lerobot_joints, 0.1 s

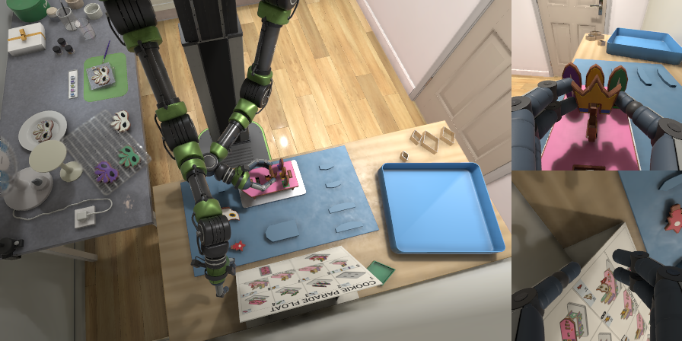R joints -9 47 54 -22 -52 -139, 837 -126 177, 25 9 -96, -90 39 -19, 36, tips 0 -27 146, 12 26 147, -12 26 147. L joints -44 17 73 102 94 9, 499 101 140, -3 97 -24, 100 2 -4, 41, tips 0 28 145, 12 -32 147, -12 -28 146. Torso joints 703. Base. Camera 904 -37 1172, -38 8 -92, 23 97 -1
{"right_j1.pos": -9.2, "right_j2.pos": 46.9, "right_j3.pos": 53.6, "right_j4.pos": -22.1, "right_j5.pos": -52.5, "right_j6.pos": -139.0, "right_grip.pos": 28, "right_thumb_x.pos": 0.0, "right_thumb_y.pos": -27.1, "right_thumb_z.pos": 145.9, "right_index_x.pos": 11.5, "right_index_y.pos": 25.8, "right_index_z.pos": 146.7, "right_middle_x.pos": -11.5, "right_middle_y.pos": 25.9, "right_middle_z.pos": 146.8, "left_j1.pos": -43.8, "left_j2.pos": 17.0, "left_j3.pos": 72.6, "left_j4.pos": 101.9, "left_j5.pos": 94.4, "left_j6.pos": 9.0, "left_grip.pos": 33, "left_thumb_x.pos": 0.0, "left_thumb_y.pos": 27.9, "left_thumb_z.pos": 145.2, "left_index_x.pos": 11.5, "left_index_y.pos": -32.2, "left_index_z.pos": 146.7, "left_middle_x.pos": -11.5, "left_middle_y.pos": -28.4, "left_middle_z.pos": 146.1, "t1.pos": 702.8, "forward.pos": 0.0, "left.pos": 0.0, "turn_left.pos": 0.0}

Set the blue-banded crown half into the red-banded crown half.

{"right_j1.pos": -9.2, "right_j2.pos": 46.8, "right_j3.pos": 53.6, "right_j4.pos": -22.1, "right_j5.pos": -52.5, "right_j6.pos": -139.0, "right_grip.pos": 28, "right_thumb_x.pos": 0.0, "right_thumb_y.pos": -27.2, "right_thumb_z.pos": 145.9, "right_index_x.pos": 11.5, "right_index_y.pos": 26.0, "right_index_z.pos": 146.6, "right_middle_x.pos": -11.5, "right_middle_y.pos": 26.0, "right_middle_z.pos": 146.8, "left_j1.pos": -43.9, "left_j2.pos": 17.1, "left_j3.pos": 71.8, "left_j4.pos": 102.0, "left_j5.pos": 94.3, "left_j6.pos": 9.7, "left_grip.pos": 21, "left_thumb_x.pos": 0.0, "left_thumb_y.pos": 24.3, "left_thumb_z.pos": 144.5, "left_index_x.pos": 11.5, "left_index_y.pos": -29.0, "left_index_z.pos": 146.4, "left_middle_x.pos": -11.5, "left_middle_y.pos": -24.8, "left_middle_z.pos": 145.3, "t1.pos": 702.8, "forward.pos": 0.0, "left.pos": 0.0, "turn_left.pos": 0.0}
